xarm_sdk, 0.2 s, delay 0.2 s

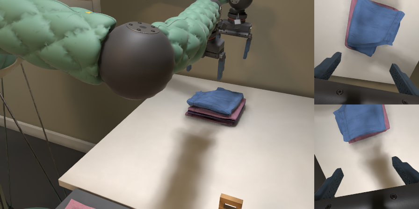R 748 154 239, 5 20 -98, 88 -47 -5, 103. L 864 356 238, -5 0 -100, -93 36 5, 102. Base. Camera 665 -806 622, -7 88 -47, 100 8 0
right.set_servo_cartesian([748.1, 153.7, 238.6, -176.9, -11.5, 61.4])
right.set_gripper_position(794)
left.set_servo_cartesian([863.9, 355.6, 238.4, 177.0, -0.9, -111.0])
left.set_gripper_position(791)
base.move(0.0, 0.0, 0.0)

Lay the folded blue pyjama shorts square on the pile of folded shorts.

right.set_servo_cartesian([680.9, 136.7, 252.3, -179.7, -10.0, 59.6])
right.set_gripper_position(848)
left.set_servo_cartesian([838.8, 367.3, 252.0, 179.8, -0.2, -110.6])
left.set_gripper_position(850)
base.move(-0.1, 0.0, 0.0)
